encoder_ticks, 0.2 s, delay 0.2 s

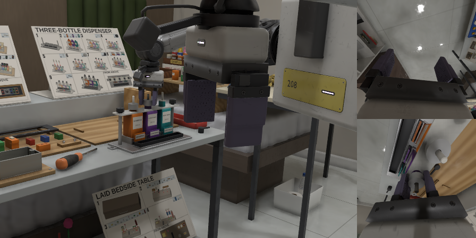R joints 59 106 -74 119 91 -73 -49, 292 -560 138, 0 0 -100, 89 -46 0, 33. L joints 107 60 -95 102 101 -98 42, 506 347 294, 0 0 -100, 0 -100 0, 94. Torso joints 298. Base. Camera 719 740 400, -37 -90 -23, -93 38 4
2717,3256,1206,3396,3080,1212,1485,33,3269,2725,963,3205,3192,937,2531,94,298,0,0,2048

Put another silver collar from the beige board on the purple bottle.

2712,3256,1211,3398,3079,1212,2130,0,3270,2725,964,3204,3193,936,2531,94,298,0,0,2048
